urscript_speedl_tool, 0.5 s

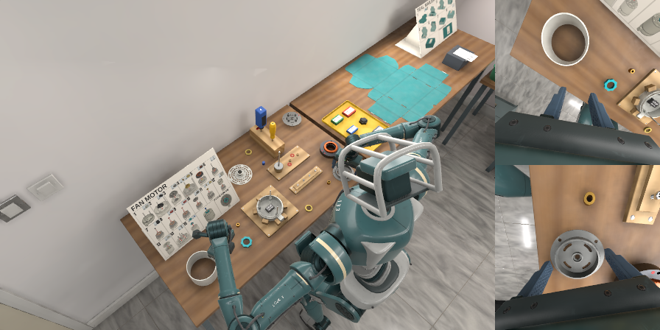R 412 1343 902, 1 100 0, -86 0 52, 98. L -135 1186 440, 0 100 0, 44 0 90, 43. Base. Camera 2147, -3 82 58, 100 4 0

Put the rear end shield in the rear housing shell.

speedl(in_tool([0.000, 0.001, 0.004, 0.00, 0.00, 0.01]), a=5) # right
rq_move(121) # right
speedl(in_tool([0.000, 0.000, 0.000, 0.00, 0.00, 0.00]), a=5) # left
rq_move(156) # left
set_base([0.000, 0.000, 0.000])
